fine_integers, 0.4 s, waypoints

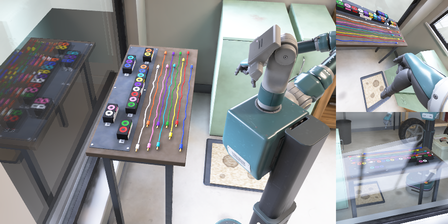R 409 -344 196, 0 0 -100, 100 0 0, 72, tips 15 -12 123, 15 106 124, 6 44 74, -10 40 66, -22 39 59. Base. Camera -349 674 1120, 59 -43 -69, -59 -81 0
40859,-34377,19633,-22200,-22197,-15,7189,1511,-1231,12298,1533,10553,12376,599,4364,7428,-977,4010,6613,-2167,3919,5950,0,0,0

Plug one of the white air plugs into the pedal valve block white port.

40895,-34355,19623,-22208,-22206,-5,7162,1492,-1200,12307,1558,10563,12422,601,4363,7417,-979,4016,6602,-2151,3919,5939,5318,-8154,2195
